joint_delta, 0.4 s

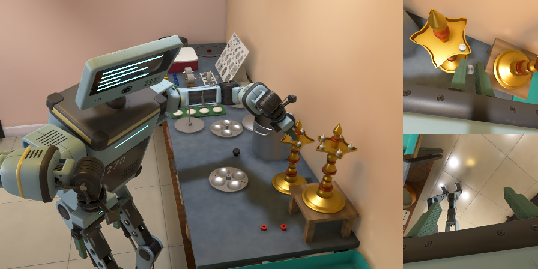R joints 16 122 21 118 123 -85 35, 373 -374 383, 0 0 -100, 0 -100 0, 110. L joints 102 58 -62 98 -132 106 79, 574 463 325, 36 47 -80, 79 -61 -1, 16. Torso joints 437. Base. Camera 994 -837 1169, -46 71 -54, 84 55 0

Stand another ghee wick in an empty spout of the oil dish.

L620448412318496539544499 B500500500
